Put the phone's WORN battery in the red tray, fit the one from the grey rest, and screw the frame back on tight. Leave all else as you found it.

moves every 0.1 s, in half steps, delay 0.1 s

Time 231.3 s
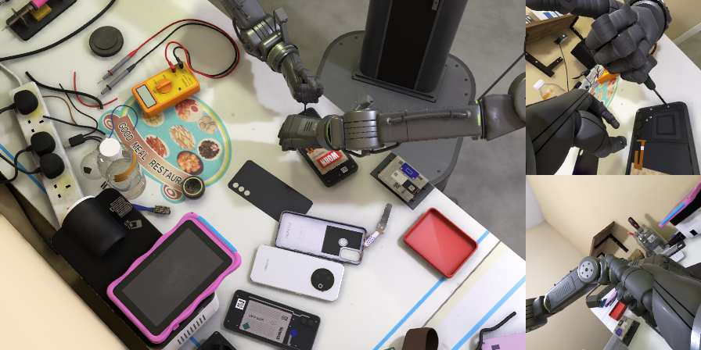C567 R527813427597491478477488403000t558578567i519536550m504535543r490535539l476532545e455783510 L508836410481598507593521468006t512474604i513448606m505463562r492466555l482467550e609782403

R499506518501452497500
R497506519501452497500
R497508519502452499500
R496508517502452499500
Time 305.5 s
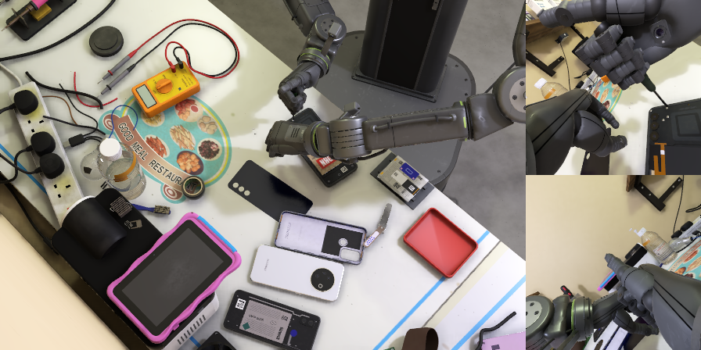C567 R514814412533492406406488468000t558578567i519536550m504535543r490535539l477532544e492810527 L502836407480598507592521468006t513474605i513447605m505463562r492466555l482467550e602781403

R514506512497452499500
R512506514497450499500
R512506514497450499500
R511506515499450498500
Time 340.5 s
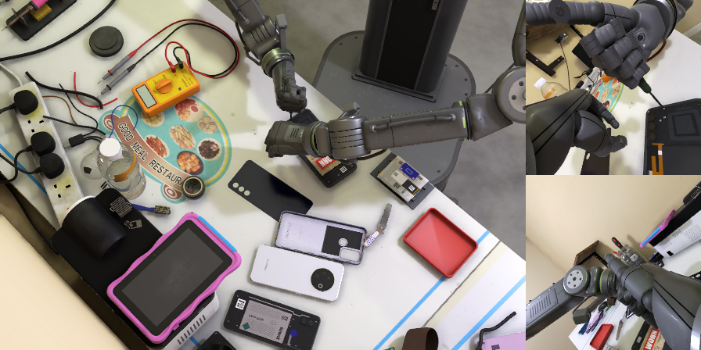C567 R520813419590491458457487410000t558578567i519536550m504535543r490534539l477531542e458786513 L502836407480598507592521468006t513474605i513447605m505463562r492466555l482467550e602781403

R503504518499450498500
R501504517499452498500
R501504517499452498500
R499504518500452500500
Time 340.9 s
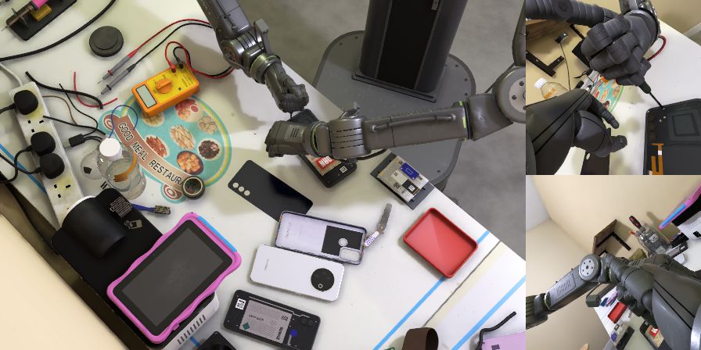C567 R520813423598491485484487402000t558578567i519536550m504535543r490534539l477531542e453780505 L502836407480598507592521468006t513474605i513447605m505463562r492466555l482467550e602781403

R499504518502450499500
R498504516502452499500
R496504517501452497500
R494504516499452498500
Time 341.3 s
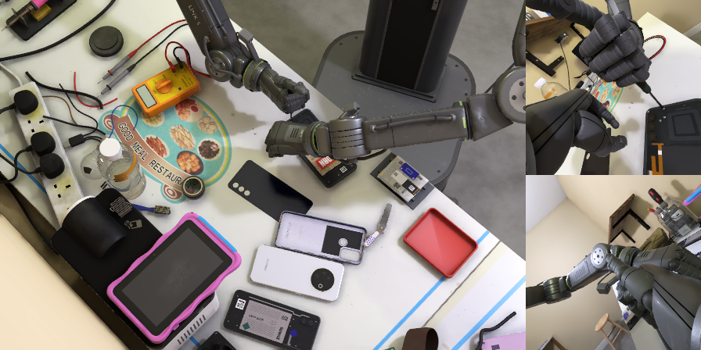C567 R520813426599492512511488401000t558578567i519536550m504535543r490534539l477531542e452778498 L502836407480598507592521468006t513474605i513447605m505463562r492466555l482467550e602781403

R495504515499456498500
R496504512500464500500
R499500507502476499500
R500496504
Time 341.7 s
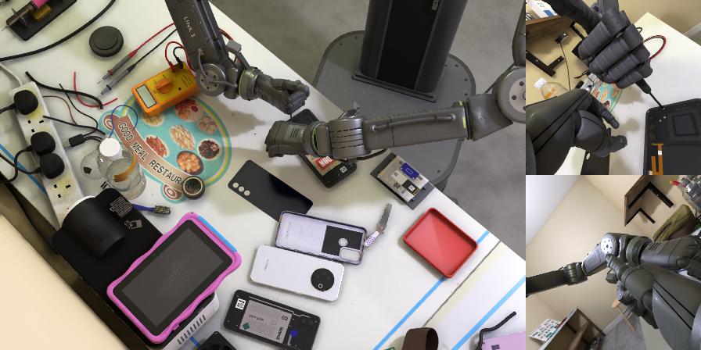C567 R519813429594492533532488406000t558578567i519536550m504535543r490534539l477531542e452777491 L502836407480598507592521468006t513474605i513447605m505463562r492466555l482467550e602781403

R501492502
R501490502
R503490501
hold
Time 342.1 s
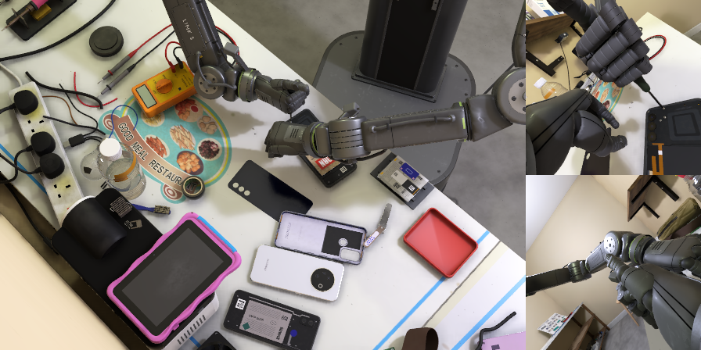C567 R519812429593491535534488407000t558578567i519536550m504535543r490534539l477531542e452776491 L502836407480598507592521468006t513474605i513447605m505463562r492466555l482467550e602781403

hold
hold
R508496488497542499500
R513494473497586499500
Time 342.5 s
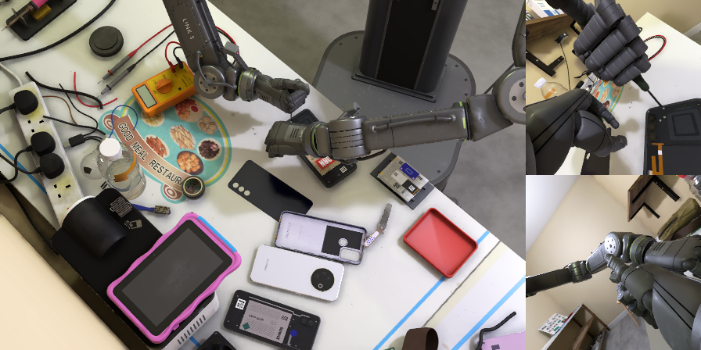C567 R519812428595491530529487405000t558578567i519536550m504535543r490534539l477531542e452776492 L502836406480598507592521468006t513474605i513447605m505463562r492466555l482467550e603781403

R509494464499618498500
R503498462502626499500e536558617
R497502462504628500500e573590617
R491504463504628500500
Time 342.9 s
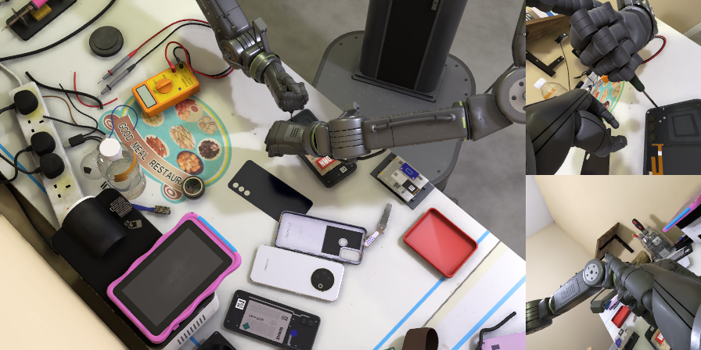C567 R520810419591489461460485410000t558578567i519536550m504535543r490534539l477531542e457785511 L502836407480598507592521468006t513474605i513447605m505463562r492466555l482467550e603781403

R478506468506630500500
R467506473506632500500e696636574
R459508480506632498500
R456508484506632498500
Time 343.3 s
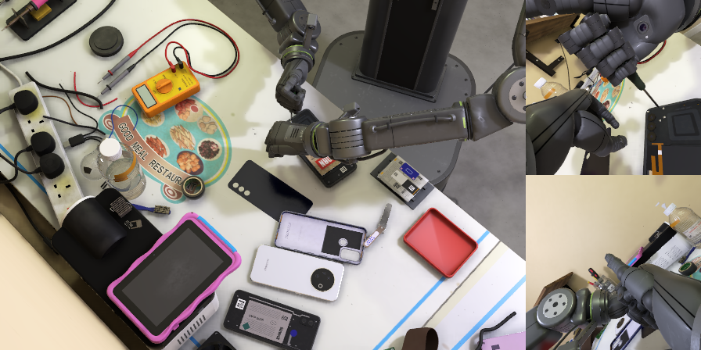C567 R513811411540489409409486461000t558578567i519536550m504535543r490534539l477531542e486807525 L502836407480598507592521468006t513474605i513447605m505463562r492466555l482467550e602781403

R457508490504634498500
R460508497504626498500
R475506502501590497500
R491504504501548497500
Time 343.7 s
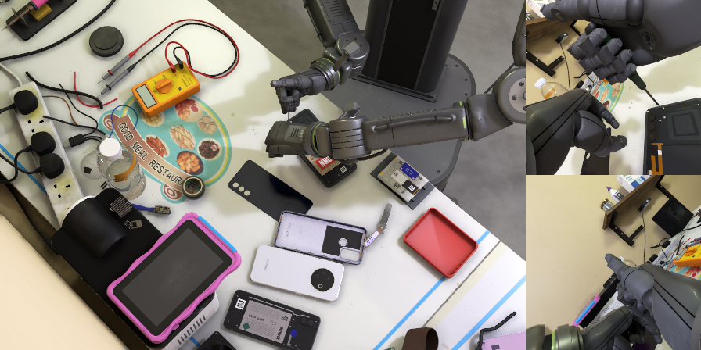C567 R504812410471490405405487530000t558578567i519536550m504535543r490534539l477531542e518818515 L502836406480598507592521468006t513474605i513447605m505463562r492466555l482467550e602781403

R497502503
R499504503
R501504502
R501504502
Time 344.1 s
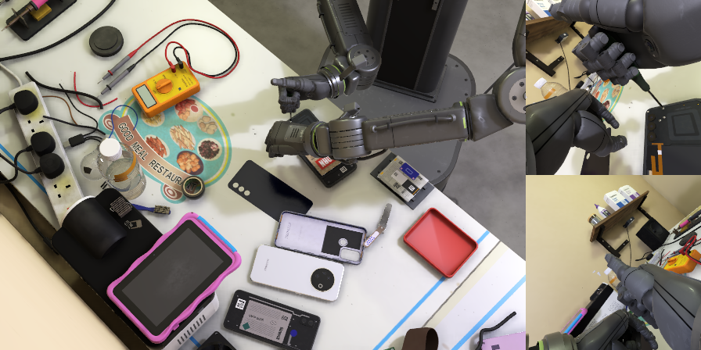C567 R503813410464490407408488537000t558578567i519536550m504535543r490534539l477531542e522818513 L502836407480598507592521468006t513474605i513447605m505463562r492466555l482467550e602781403

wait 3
R501502502
R503504503
R505504502500492500500
R509504501500480500500
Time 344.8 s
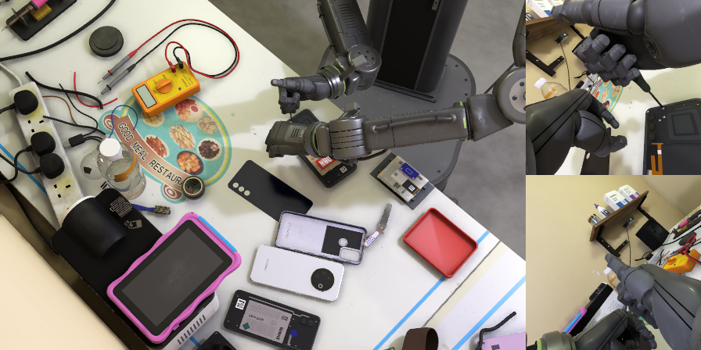C567 R503813410464491407408488537000t558578567i519536550m504535543r490534539l477531542e522818513 L502836407480598507592521468006t513474605i513447605m505463562r492466555l482467550e602781403

R512504502498470501500
R514504503498460501500e438492533
R517504504498452501500e422486537
R521504504499444498500e410480538
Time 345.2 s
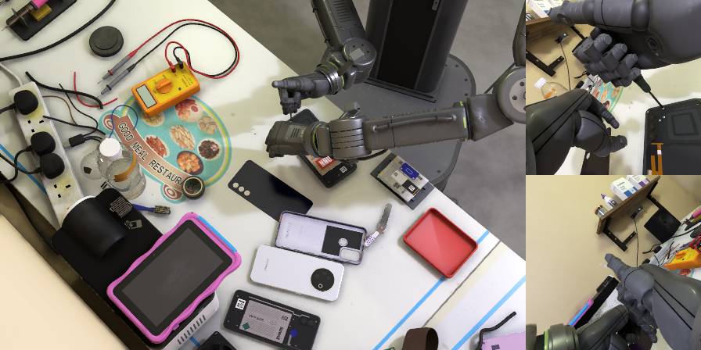C567 R506813410481491402403487520000t558578567i519536550m504535543r490534539l477531543e513817518 L502836407480598507592521468006t513474605i513447605m505463562r492466555l482467550e602781403

R525504507499434498500
R526504511499428498500
R528504514498422501500
R527504517498418501500
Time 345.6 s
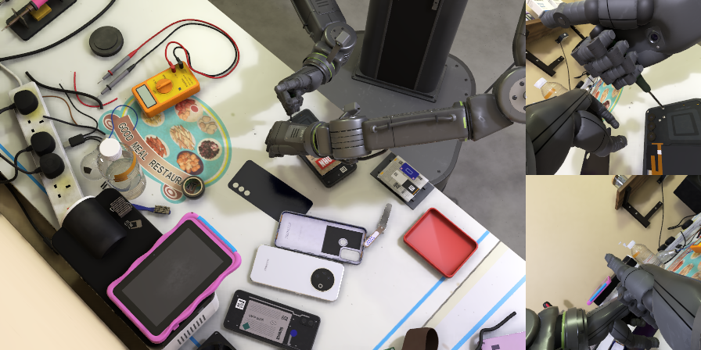C567 R511813411519491402402488482000t558578567i519536550m504535543r490535539l477531543e494811525 L502836407480598507592521468006t513474605i513447605m505463562r492466555l482467550e602781404

R525504518497416499500
R524504520499416498500
R520504522502416499500
R516504523502420499500
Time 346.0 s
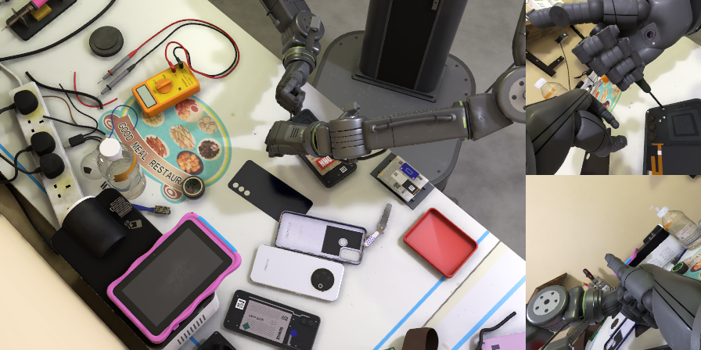C567 R516813414563490423422487439000t558578567i519536550m504535543r490534539l477531542e472799522 L502836407480598507592521468006t513474605i513447605m505463562r492466555l482467550e602781403

R512504523502428499500
R509504522499434498500
R507504521499442498500
R504504520499446498500
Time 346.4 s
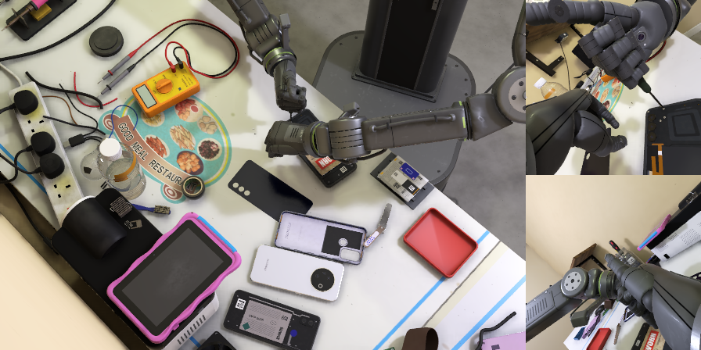C567 R519813418589491454454487412000t558578567i519536550m504535543r490534539l477531542e458786513 L502836407480598507592521468006t513474605i513447605m505463562r492466555l482467550e602781403

R503504518502450499500
R503504518502452499500
R501504517500452500500
R499504518499452498500
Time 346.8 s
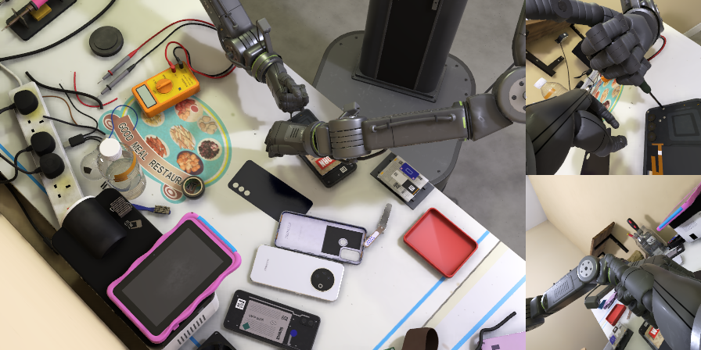C567 R520813422598492481480488403000t558578567i519536550m504535543r490534539l477531542e453780505 L502836407480598507592521468006t513474605i513447605m505463562r492466555l482467550e602781403

R497504519499452498500
R496504517501452497500
R496504517502452499500
R495504515502452499500
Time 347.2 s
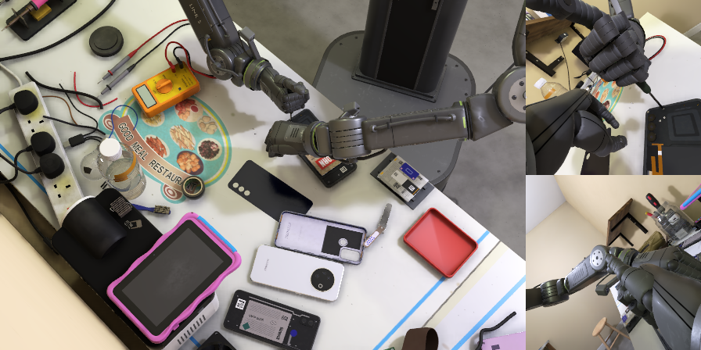C567 R520813426599491509508487401000t558578567i519536550m504535543r490534539l477531542e452778498 L502836407480598507592521468006t513474605i513447605m505463562r492466555l482467550e602781403

R495504515502456499500
R496504512502464499500
R497500508502476499500
R500496504
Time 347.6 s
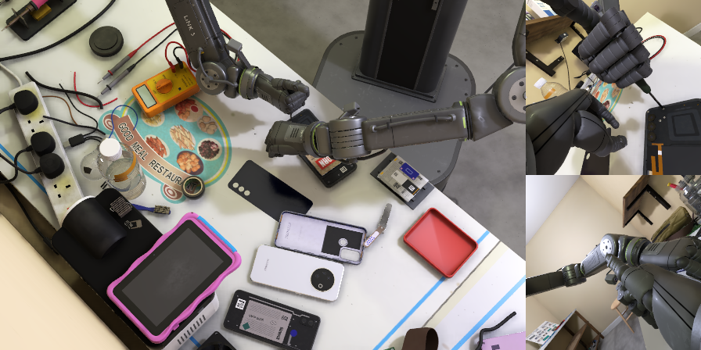C567 R519813429594492532531488406000t558578567i519536550m504535543r490534539l477531542e452777491 L502836407480598507592521468006t513474605i513447605m505463562r492466555l482467550e602781403

R501492502
R503488501
R503490501499500498500
hold
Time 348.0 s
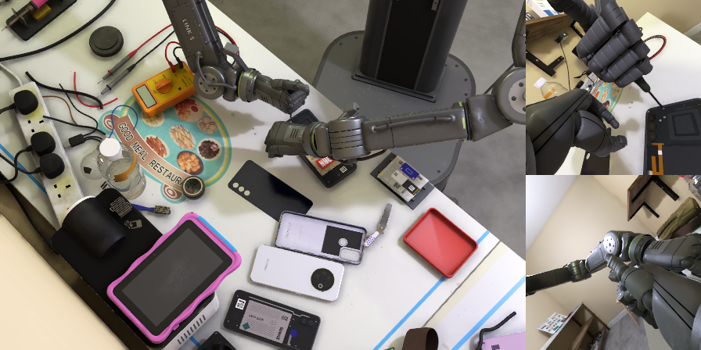C567 R519812429593491535534488407000t558578567i519536550m504535543r490534539l477531542e452776491 L502836406480598507592521468006t513474605i513447605m505463562r492466555l482467550e602781403

hold
hold
R507496486498542501500
R512494471497586499500
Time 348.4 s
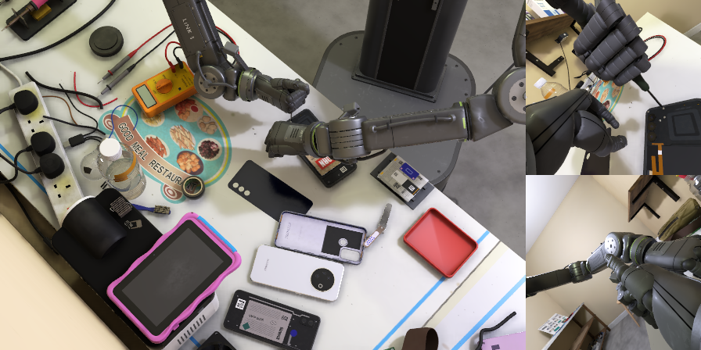C567 R519812428595491530529487405000t558578567i519536550m504535543r490534539l477531542e452776492 L502836406480598507592521468006t513474605i513447605m505463562r492466555l482467550e603781403

R509494464499618498500
R504498464502626499500e536558617
R497502462504628500500e571590618
R491504463504628500500
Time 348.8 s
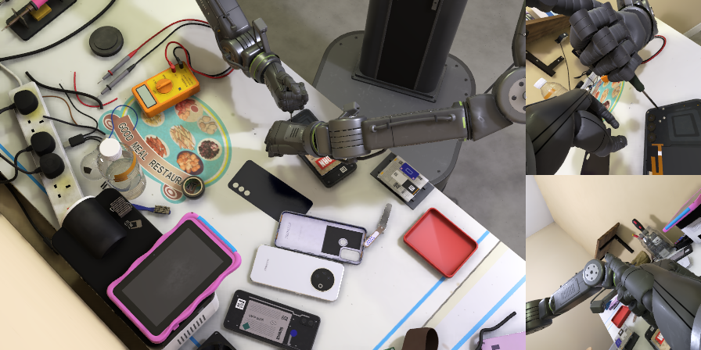C567 R520810419592489461460485410000t558578567i519536550m504535543r490534539l477531542e457785511 L502836407480598507592521468006t513474605i513447605m505463562r492466555l482467550e603781403

R480504467506630500500
R467506473506632500500
R459508480506632498500e713620532
R456508484506634498500e717598485
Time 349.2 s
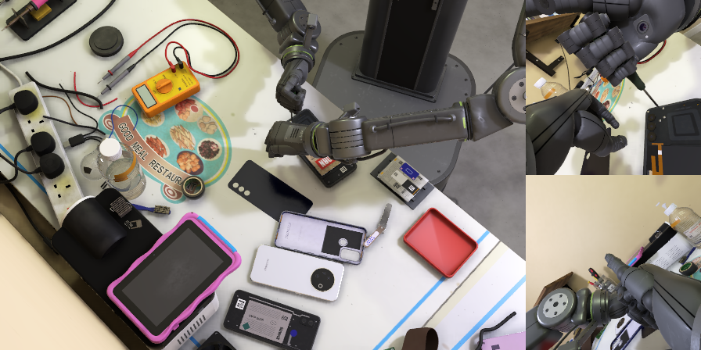C567 R513811411540489409409486461000t558578567i519536550m504535543r490534539l477531542e486808525 L502836407480598507592521468006t513474605i513447605m505463562r492466555l482467550e602781403

R455508491504634498500
R460508497504626498500
R475506502501588497500
R490504502501548497500
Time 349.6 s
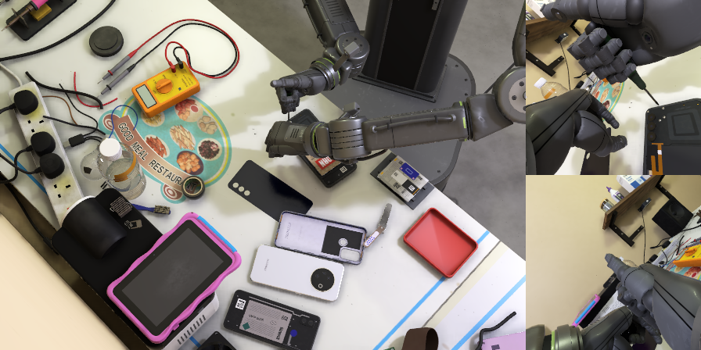C567 R504812410471490405405487530000t558578567i519536550m504535543r490534539l477531542e518818515 L502836406480598507592521468006t513474605i513447605m505463562r492466555l482467550e602781404

R497504503
R499504503e520502496
R501504502e520500502
Re523500503
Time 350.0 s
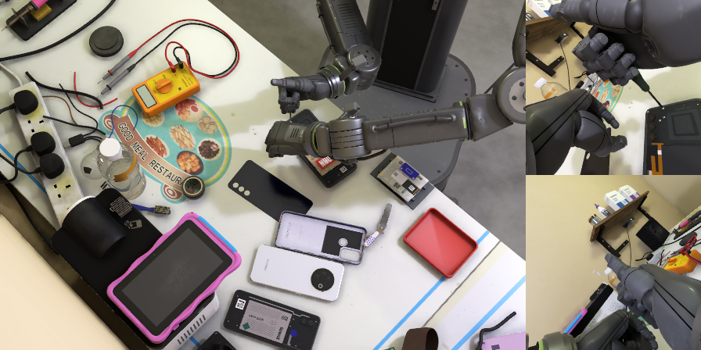C567 R503813410464491407408488537000t558578567i519536550m504535543r490534539l477531542e522818513 L502836407480598507592521468006t513474605i513447605m505463562r492466555l482467550e602781403

R503502501
hold
hold
R499502503
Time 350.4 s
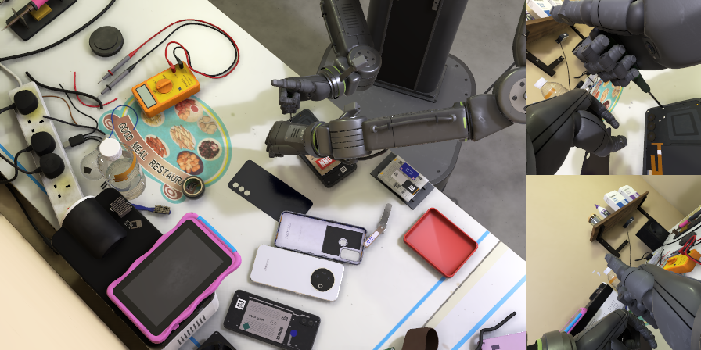C567 R503813410464491407408488537000t558578567i519536550m504535543r490534539l477531542e524818513 L502836407480598507592521468006t513474605i513447605m505463562r492466555l482467550e602781403

R502504504500498500500
R503504503500490500500
R508504503498482501500
R510504502498470501500
R514504503498462501500e433492532
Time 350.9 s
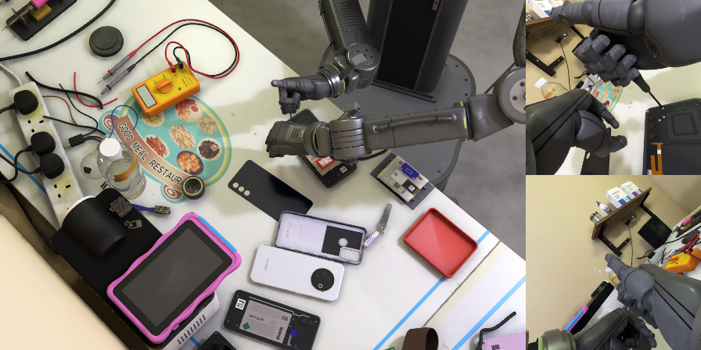C567 R504813410470491405406488531000t558578567i519536550m504535543r490534539l477531542e521818516 L502836406480598507592521468006t513474605i513447605m505463562r492466555l482467550e602781403

R519504503500452500500e415488536
R521504504500444500500
R523504508500434500500
R526504511497426499500
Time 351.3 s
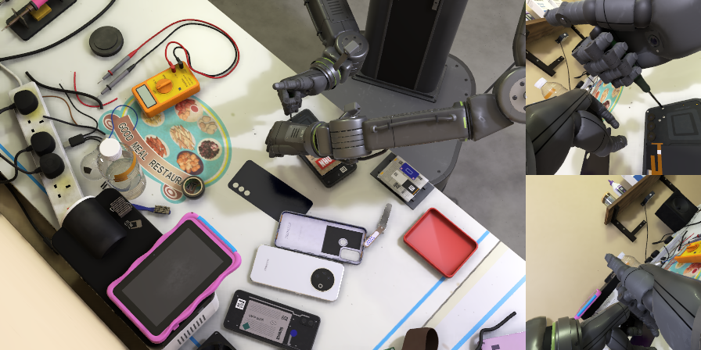C567 R508813410498491400401487504000t558578567i519536550m504535543r490534539l477531543e506815522 L502836407480598507592521468006t513474605i513447605m505463562r492466555l482467550e602781403

R528504514497420499500
R527504517498418501500
R526504520500416500500
R524504520500416500500
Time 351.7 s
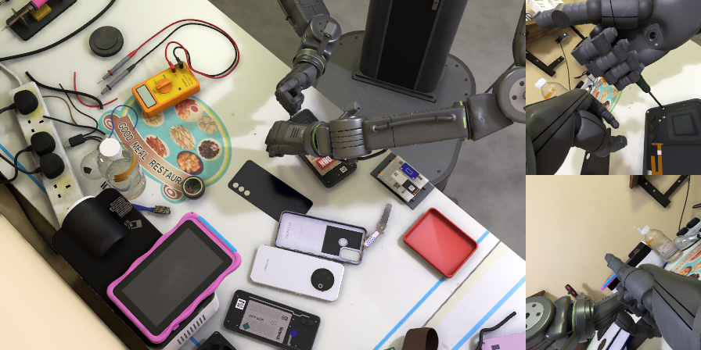C567 R514813412542491410410487459000t558578567i519536550m504535543r490534539l477531542e484806526 L502836407480598507592521468006t513474605i513447605m505463562r492466555l482467550e602781403

R518504523500418500500
R515504524502420499500
R512504523502426499500
R509506522502434499500
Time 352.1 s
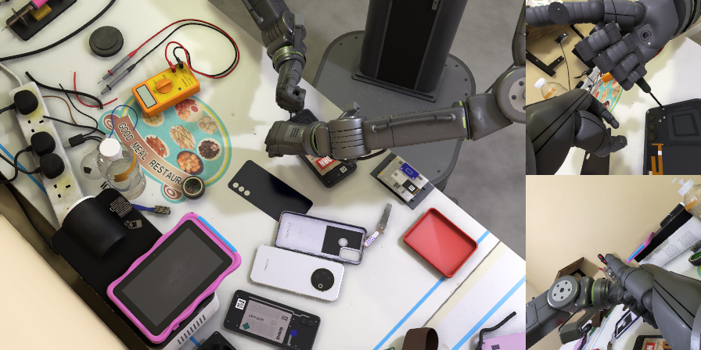C567 R518813416579491439438487422000t558578567i519536550m504535543r490534539l477531542e463792518 L502836407480598507592521468006t513474605i513447605m505463562r492466555l482467550e602781403

R507504521500442500500
R504504520499448498500
R501504519499450498500
R501504517501450497500
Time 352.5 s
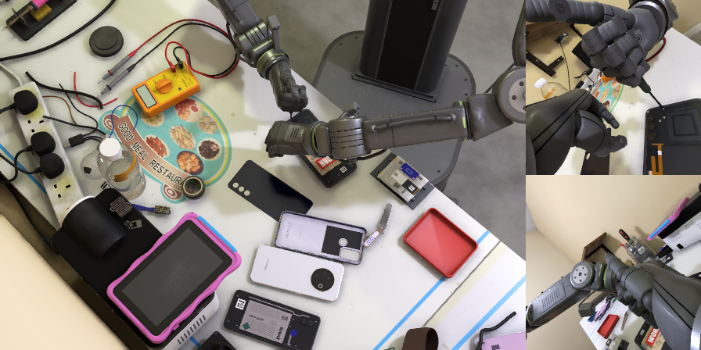C567 R520813420594491468467487406000t558578567i519536550m504535543r490534539l477531542e455783509 L502836407480598507592521468006t513474605i513447605m505463562r492466555l482467550e602781403

R501504517502452499500
R499504518502452499500
R499504518499452498500
R497504519499452498500
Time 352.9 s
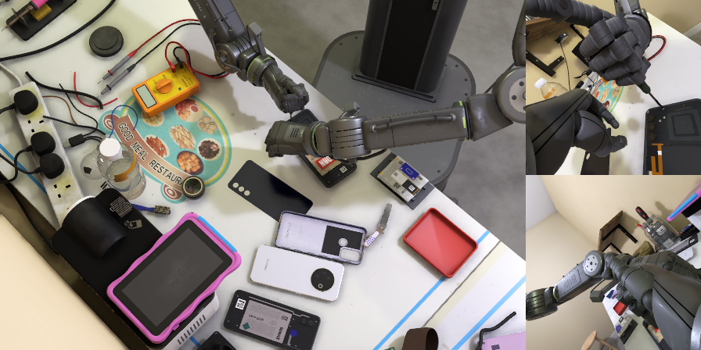C567 R520813424600492495494488401000t558578567i519536550m504535543r490534539l477531542e452779502 L502836407480598507592521468006t513474605i513447605m505463562r492466555l482467550e602781403

R496504517499452498500
R494504518502452499500
R495504515502456499500
R495504513502464499500
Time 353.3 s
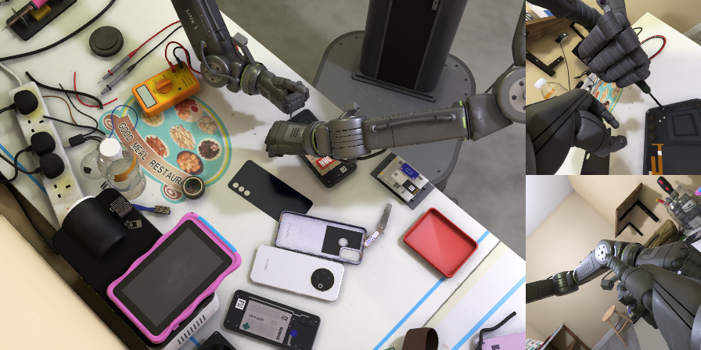C567 R519813428597492522521488403000t558578567i519536550m504535543r490534539l477531542e452777494 L502836407480598507592521468006t513474605i513447605m505463562r492466555l482467550e602781403

R497500508502476499500
R500496504
R502492504
R502490504499498498500
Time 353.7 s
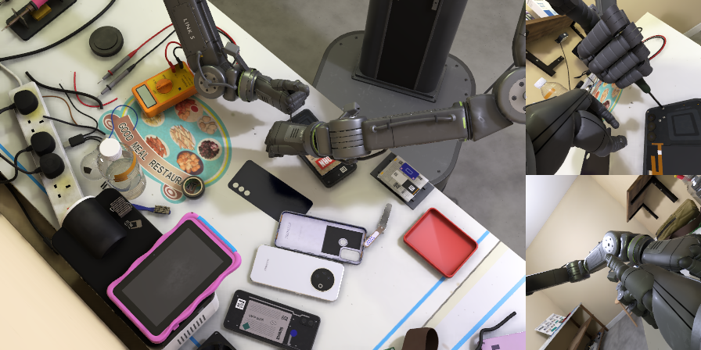C567 R519813429593492535534488407000t558578567i519536550m504535543r490534539l477531542e452777491 L502836407480598507592521468006t513474605i513447605m505463562r492466555l482467550e602781403

R501490502
R503494501
hold
hold
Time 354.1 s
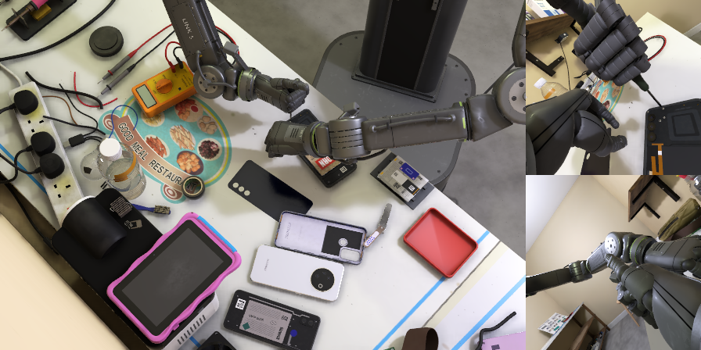C567 R519812429593491535534488407000t558578567i519536550m504535543r490534539l477531542e452776491 L502836407480598507592521468006t513474605i513447605m505463562r492466555l482467550e603781403

hold
R507496486500544500500
R512494471499586498500
R509494464499618498500
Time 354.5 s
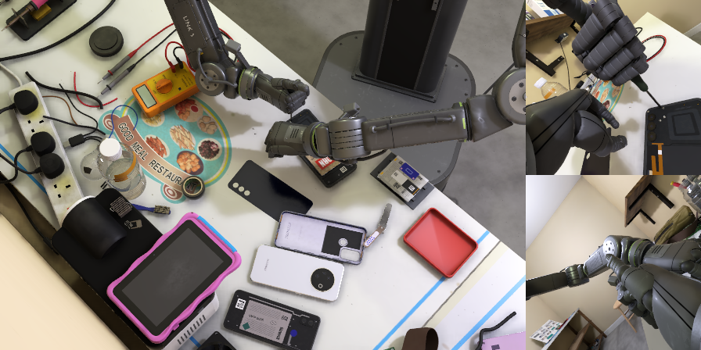C567 R520811426598490515514487402000t558578567i519536550m504535543r490534539l477531542e452777497 L502836406480598507592521468006t513474605i513447605m505463562r492466555l482467550e603781403

R503496462500626500500e538558616
R497502462503628501500e574592619
R491504463504628500500e620624616
R479506465506630500500e668640605
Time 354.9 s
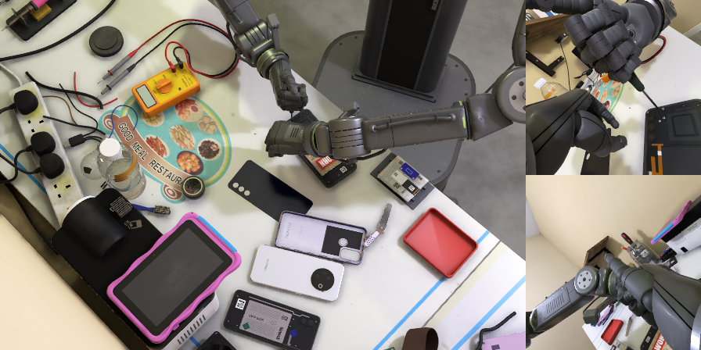C567 R519810416583489445444485418000t558578567i519536550m504535543r490534539l477531542e462791516 L502836407480598507592521468006t513474605i513447605m505463562r492466555l482467550e603781403

R467506473506632498500e703636575
R458506478506632498500
R456508484506634498500
R455508491504634498500
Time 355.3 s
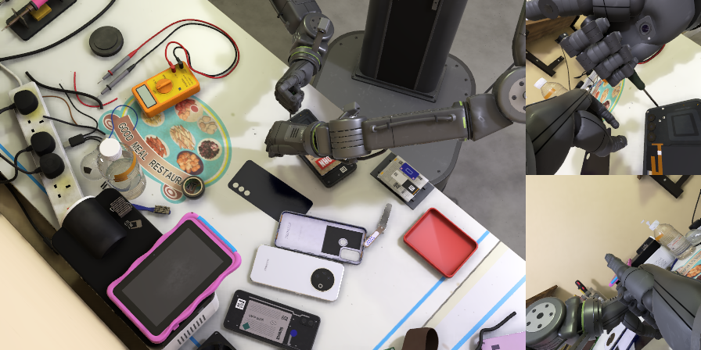C567 R510811410522489403403487480000t558578567i519536550m504535543r490534539l477531542e496812525 L502836407480598507592521468006t513474605i513447605m505463562r492466555l482467550e602781403

R460508497504626498500
R475504502502590499500
R488504503501548497500
hold
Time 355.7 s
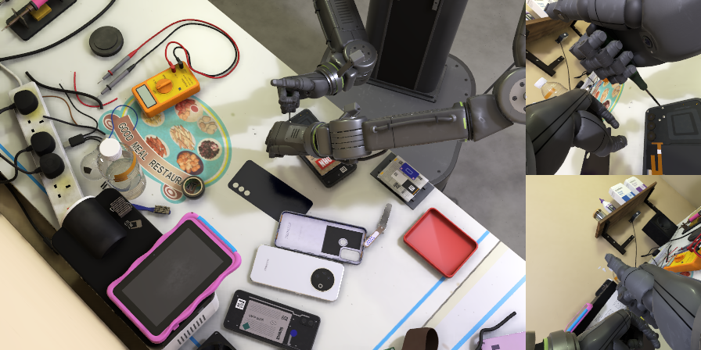C567 R503812410466490406407487535000t558578567i519536550m504535543r490534539l477531542e522818514 L502836406480598507592521468006t513474605i513447605m505463562r492466555l482467550e602781403

R499504503
R501504502
hold
R501502502
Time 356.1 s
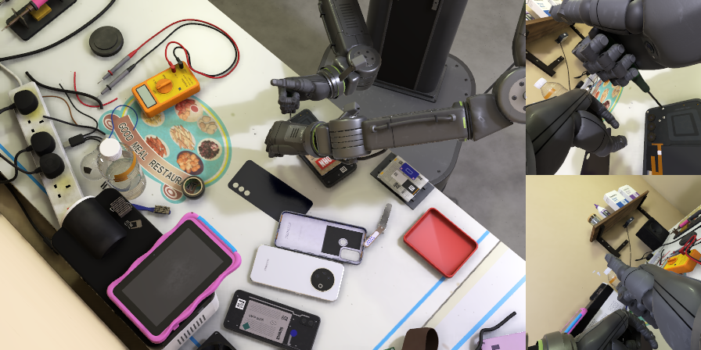C567 R503813410464490407408488537000t558578567i519536550m504535543r490534539l477531542e523818513 L502836407480598507592521468006t513474605i513447605m505463562r492466555l482467550e602781403

hold
hold
R501504502
R502504504
R505506502500490500500e481500506
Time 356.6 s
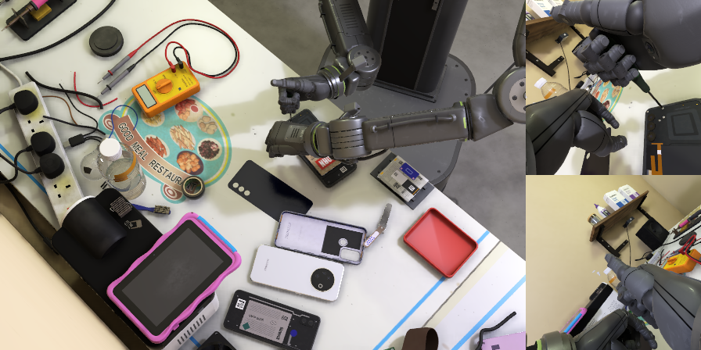C567 R503813410464491407408488537000t558578567i519536550m504535543r490534539l477531542e523818513 L502836407480598507592521468006t513474605i513447605m505463562r492466555l482467550e602781403

R508504503500480500500
R512504502498470501500
R514504503498462501500
R519504503498452501500
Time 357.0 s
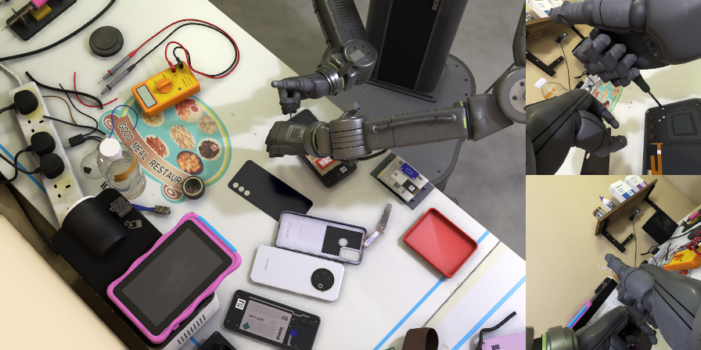C567 R505813410478491403403488523000t558578567i519536550m504535543r490534539l477531543e517818517 L502836407480598507592521468006t513474605i513447605m505463562r492466555l482467550e602781403

R519504505498444501500
R523504508498434501500
R525504509499428498500
R527504513500422500500
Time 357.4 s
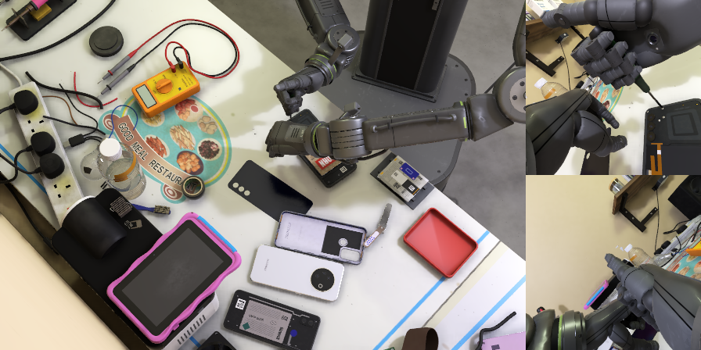C567 R510813410513491401402487488000t558578567i519536550m504535543r490534539l477531543e501814524 L502836407480598507592521468006t513474605i513447605m505463562r492466555l482467550e602781403

R527504517498418501500
R526504520497414499500e351426491
R523504523499414498500e353416471
R519504525500416500500e363412453
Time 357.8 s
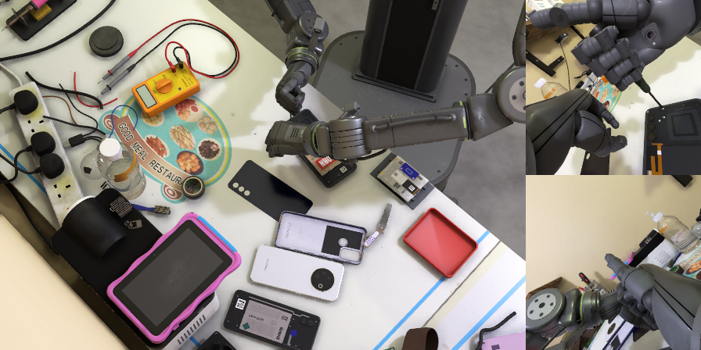C567 R516813413558490419419487443000t558578567i519536550m504535543r490534539l477531542e477802524 L502836407480598507592521468006t513474605i513447605m505463562r492466555l482467550e602781403

R516504523500420500500e382412441
R512506523502428499500
R509506522502436499500
R507504521500442500500
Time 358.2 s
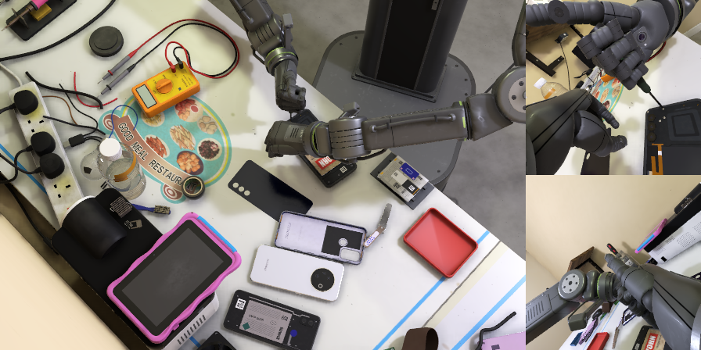C567 R519813418586491451450487414000t558578567i519536550m504535543r490534539l477531542e460789515 L502836407480598507592521468006t513474605i513447605m505463562r492466555l482467550e602781403

R504504520499446498500
R503504518499450498500
R501504519501452497500
R501504517502452499500
